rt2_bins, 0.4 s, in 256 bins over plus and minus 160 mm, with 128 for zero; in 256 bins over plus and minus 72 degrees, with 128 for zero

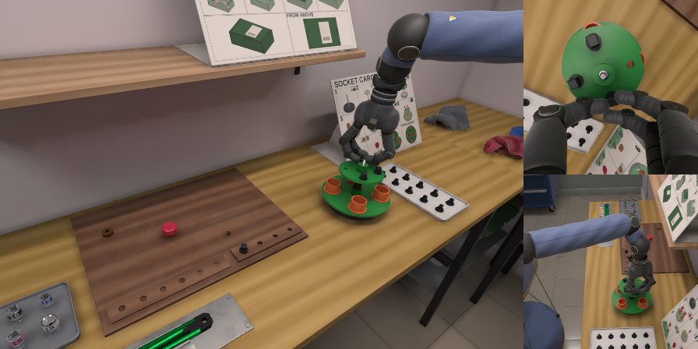R 793 -319 118, 3 5 -100, 85 52 5, 0, tips 0 -13 159, 15 14 161, -15 -1 156. Base. Camera 262 327 574, 71 -43 -55, -48 -87 6

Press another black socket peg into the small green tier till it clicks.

0 128 128 132 128 128 128 255 128 119 133 128 140 134 128 129 129 128 128 128
